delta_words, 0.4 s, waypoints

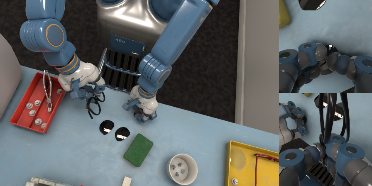R -57 578 226, 44 86 -24, -89 39 -22, 0, tips 0 -11 115, 15 7 119, -15 9 120. L 102 698 205, -6 95 -31, -65 20 74, 3, tips 0 13 107, 15 -8 110, -15 -17 109. Camera 719, 13 92 37, 99 -14 0

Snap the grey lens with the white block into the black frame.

R left 1 open 1t500512492i500492495m499487493 L left 3 up 24 tipnear 3 cw 4 tipleft 1 close 1t500499500i500499501m500502499
